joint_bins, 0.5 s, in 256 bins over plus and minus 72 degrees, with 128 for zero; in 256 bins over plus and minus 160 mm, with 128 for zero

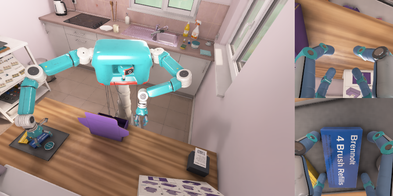R joints 56 73 -82 65 100 -62 -9, 460 -572 882, -1 -1 -100, 98 18 -1, 102, tips 0 -58 123, 58 0 123, 0 57 123, -57 0 123. L joints 86 42 -93 114 58 -68 46, 459 105 979, 42 -5 -91, -54 79 -29, 47, tips 0 30 123, 30 0 123, 0 -31 123, -31 0 123. Torso joints 533. Base. Camera 1027 -19 1840, -67 17 -72, 15 98 10

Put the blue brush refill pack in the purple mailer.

128 128 128 128 128 128 128 157 128 139 128 119 128 128 128 119 128 137 128 128 128 128 128 128 128 128 128 95 128 128 128 128 128 128 128 128 128 128 128 128 128 128 128 128
